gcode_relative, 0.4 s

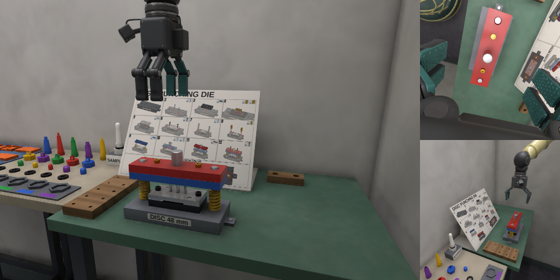R 555 -289 1067, 0 1 -100, 98 -21 0, 112. Base. Camera 21 -428 1114, 97 8 -24, 8 -100 0

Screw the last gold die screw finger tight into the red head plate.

M2
